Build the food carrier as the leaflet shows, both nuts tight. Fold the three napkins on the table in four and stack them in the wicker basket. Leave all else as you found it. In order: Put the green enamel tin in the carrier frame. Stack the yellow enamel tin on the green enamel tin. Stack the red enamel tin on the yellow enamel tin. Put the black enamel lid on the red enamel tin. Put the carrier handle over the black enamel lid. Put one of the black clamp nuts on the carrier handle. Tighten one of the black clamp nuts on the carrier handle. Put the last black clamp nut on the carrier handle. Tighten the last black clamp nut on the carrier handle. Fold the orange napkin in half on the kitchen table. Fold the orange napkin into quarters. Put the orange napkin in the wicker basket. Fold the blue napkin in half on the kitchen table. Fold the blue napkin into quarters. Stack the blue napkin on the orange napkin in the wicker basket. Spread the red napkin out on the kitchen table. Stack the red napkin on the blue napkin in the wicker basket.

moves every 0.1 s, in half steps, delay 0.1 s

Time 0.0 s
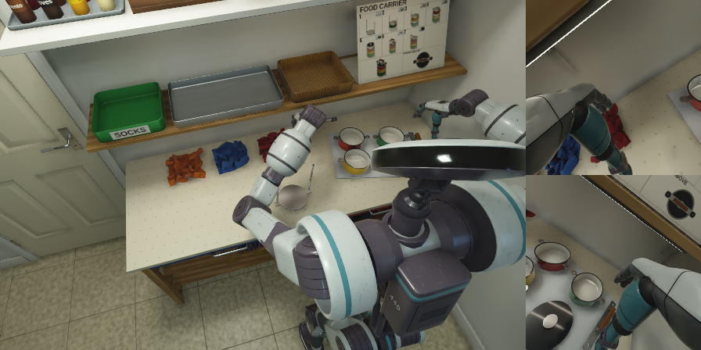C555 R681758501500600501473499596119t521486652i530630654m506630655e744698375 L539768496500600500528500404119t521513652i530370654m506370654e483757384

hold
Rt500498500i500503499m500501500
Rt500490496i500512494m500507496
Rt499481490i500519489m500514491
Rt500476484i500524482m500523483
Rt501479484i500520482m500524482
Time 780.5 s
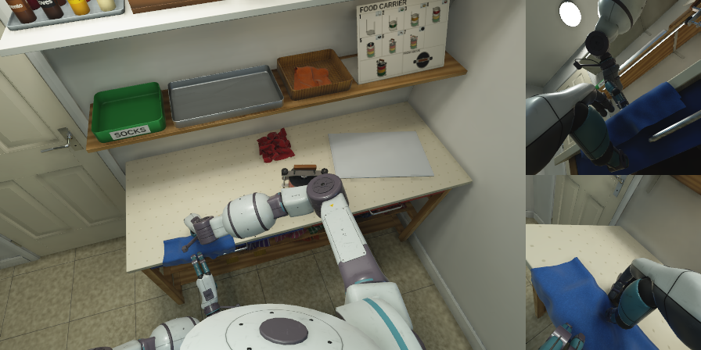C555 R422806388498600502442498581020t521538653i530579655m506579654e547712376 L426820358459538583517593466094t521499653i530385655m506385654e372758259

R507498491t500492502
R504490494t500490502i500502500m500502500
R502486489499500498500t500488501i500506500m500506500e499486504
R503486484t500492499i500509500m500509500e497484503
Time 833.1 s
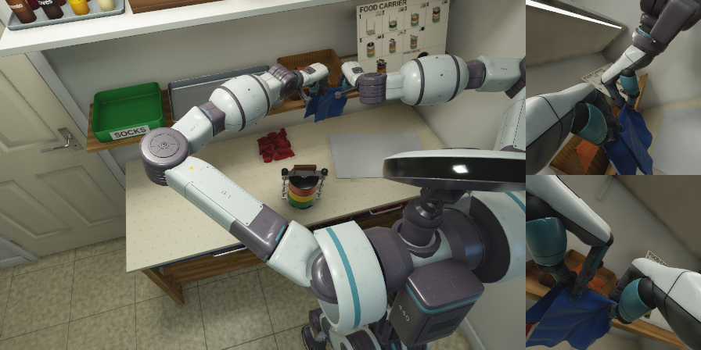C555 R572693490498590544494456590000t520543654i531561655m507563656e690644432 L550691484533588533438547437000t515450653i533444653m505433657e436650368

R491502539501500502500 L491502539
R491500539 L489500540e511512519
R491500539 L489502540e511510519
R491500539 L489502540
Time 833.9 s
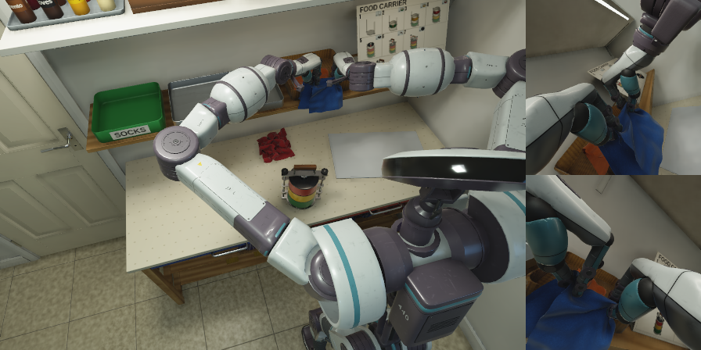C555 R567694506498590543494456590000t520543654i531561655m507563656e684645436 L545692500533588533438547437000t515450653i533444653m505433657e441658378

R488502545 L489502540
R489510546 L488510543
R490504544 L488504543
R491500539e484500508 L491500539e518508521
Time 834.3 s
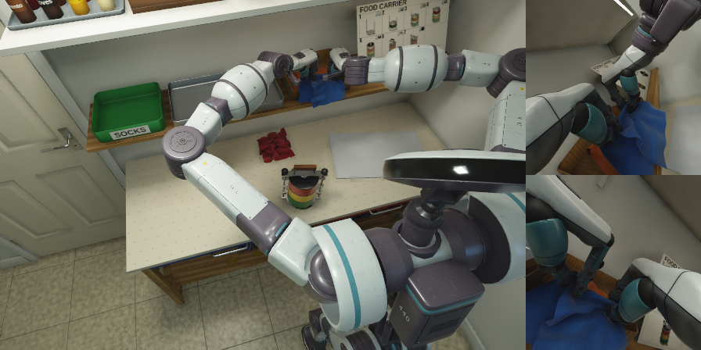C555 R565694513498590543494457590000t520543654i531561654m507563656e680646438 L543692507533588533438547437000t515450653i533444653m505433657e444662382

R492498537e481500507 L489498536e518508521
R492498537e482502509 L489500536e518510521
R491502539e482504509 L488502538e518514521
R489506540 L489508540e521516522
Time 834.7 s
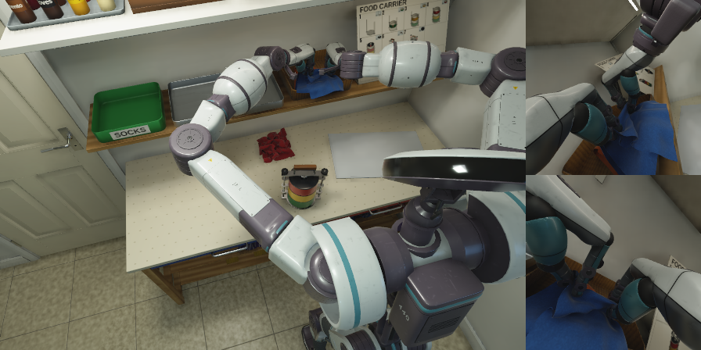C555 R563695522497590544494456590000t520543654i531561654m507563656e676646439 L541692515533588533438547437000t515450653i533444653m505433657e448665387

R490504542 L490504542e523514522
R491506539 L489506540e523512522
R492512537 L489512536
R491512535 L489512536
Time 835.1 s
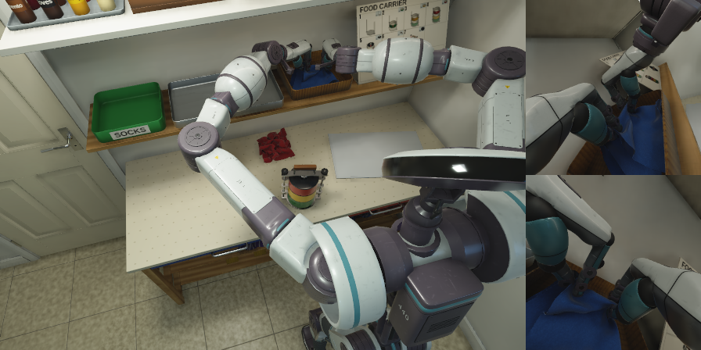C555 R560696531498590543494456590000t520543654i531561654m507563656e671647441 L538694525533588533438547437000t515450653i533444653m505433657e453668392

R492510537 L489510536
R492516537 L491518535
R491520535 L489522536
R493520532e481510507 L491520533
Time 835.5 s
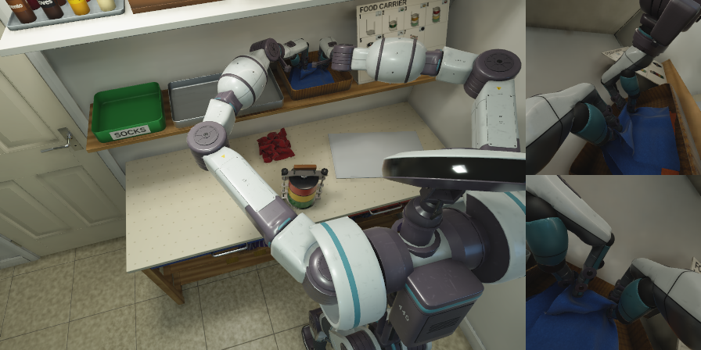C555 R558699538497590543494456590000t520543654i531561654m507563656e667650443 L536697532533588533438547437000t515450653i533444653m505433657e458673396

R494518525 L492518524
R495512517 L495512517
hold
hold
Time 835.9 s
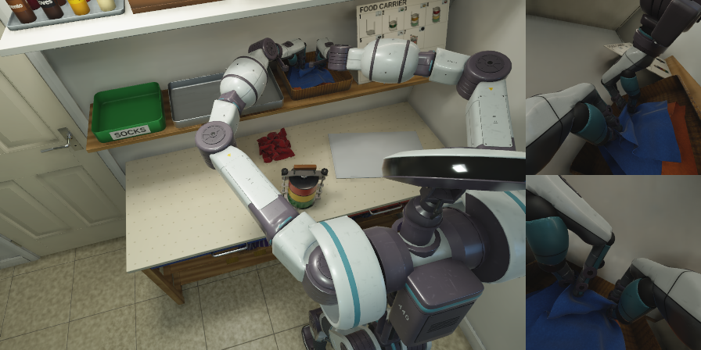C555 R557703544497590544494456590000t520543654i531561654m507563656e663652445 L534700538533588533438547437000t515450653i533444653m505433657e462676400

hold
hold
R501502502
hold
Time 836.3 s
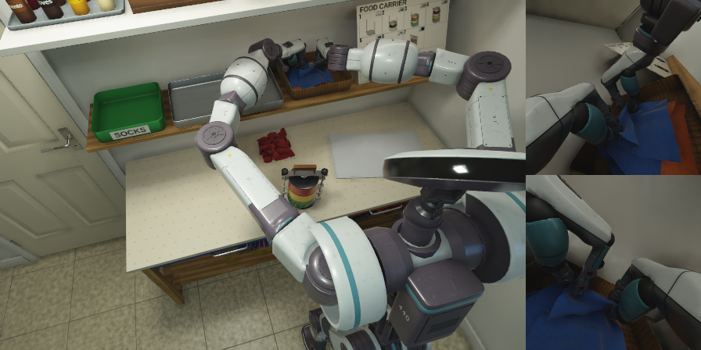C555 R557702544497590544494456590000t520543654i531561654m507563656e663652445 L534700538533588533438547437000t515450653i533444653m505433657e462676400

hold
hold
R501494497 L501494497
R502486495 L501486496
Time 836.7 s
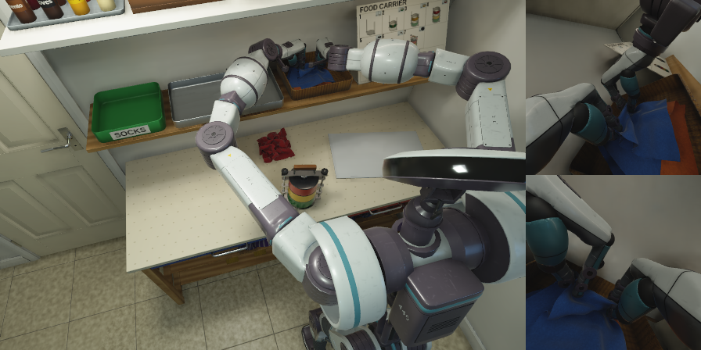C555 R557703544497590544494456590000t520543654i531561654m507563656e663653445 L534701538533588533438547437000t515450653i533444653m505433657e462676400

R503478490 L501478491e492480495
R504474488 L502474489
R505472485 L503472486
R505470483e508478493 L503472484
